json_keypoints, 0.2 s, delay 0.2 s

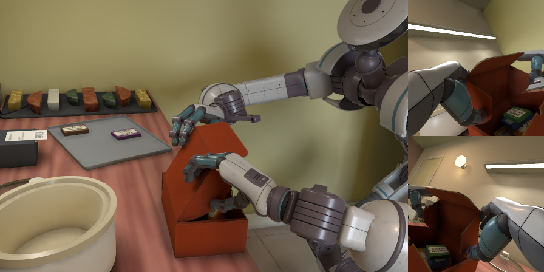R 763 146 151, 53 59 -61, 58 28 77, 59, tips 24 19 153, 30 99 154, 6 98 155. L 782 358 154, 42 -67 -61, -51 38 -77, 58, tips 22 -20 152, 30 -98 154, 6 -98 155. Base. Camera 1052 1159 613, -28 -88 -37, -96 28 5
{"right": {"points": [700.1, 75.1, 225.0, 740.8, 134.4, 121.2, 786.1, 156.8, 181.6], "thumb": [23.5, 19.3, 152.9], "index": [30.1, 99.4, 154.4], "middle": [6.1, 97.6, 154.6]}, "left": {"points": [731.5, 438.2, 227.3, 762.1, 372.8, 123.9, 802.0, 343.2, 183.5], "thumb": [22.2, -19.9, 152.4], "index": [29.9, -98.2, 154.5], "middle": [5.7, -97.6, 154.8]}, "base": [0.0, 0.0, 0.000]}

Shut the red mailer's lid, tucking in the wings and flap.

{"right": {"points": [694.2, 76.5, 213.2, 739.8, 134.7, 111.0, 781.9, 157.5, 172.5], "thumb": [21.9, 19.0, 153.7], "index": [29.2, 94.4, 155.4], "middle": [6.1, 97.4, 153.8]}, "left": {"points": [725.7, 439.0, 215.1, 760.8, 373.4, 113.3, 798.1, 343.8, 174.9], "thumb": [20.3, -18.9, 153.4], "index": [29.8, -96.7, 154.4]}}
